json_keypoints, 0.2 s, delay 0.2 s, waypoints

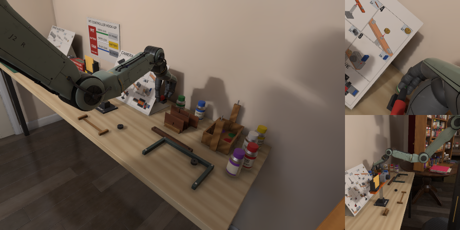R 534 566 942, 1 1 -100, 67 74 1, 60, tips 19 16 149, 31 95 150, 8 95 150, -13 51 68. Base. Camera 405 -323 1354, 18 85 -50, 98 -15 11
{"arm": {"points": [533.5, 565.9, 1062.3, 507.2, 536.8, 942.0, 561.1, 596.2, 942.6], "thumb": [19.0, 16.0, 148.5], "index": [30.7, 95.3, 149.8], "middle": [8.3, 95.3, 149.7], "ring": [-13.3, 50.6, 67.6]}, "base": [0.0, 0.0, 0.000]}

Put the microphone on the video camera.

{"arm": {"points": [521.5, 567.5, 1101.1, 499.3, 542.6, 981.2, 543.1, 592.3, 981.1], "thumb": [20.3, 34.9, 146.4], "index": [29.6, 85.2, 148.8], "middle": [8.3, 87.0, 148.3], "ring": [-13.3, 50.7, 67.5]}, "base": [0.3, 0.0, 0.000]}
